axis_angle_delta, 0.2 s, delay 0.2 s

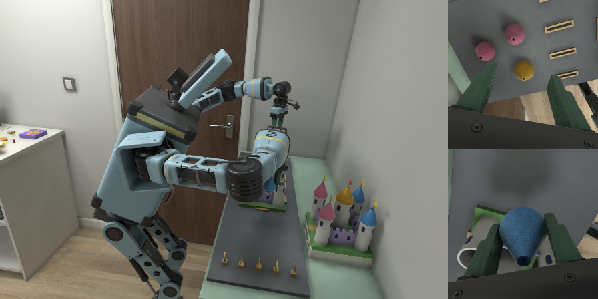R 477 -143 1022, -1 -1 -100, -93 -36 1, 48. L 576 284 1114, 0 1 -100, -62 -78 0, 58. Base. Camera 258 -1063 1570, 4 92 -40, 100 -2 5

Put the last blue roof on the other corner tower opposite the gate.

right position: 5.2 6.0 1.8; rotation: 0.28 -0.96 0.07 0.5; gripper: 4.4
left position: 0.0 0.0 0.0
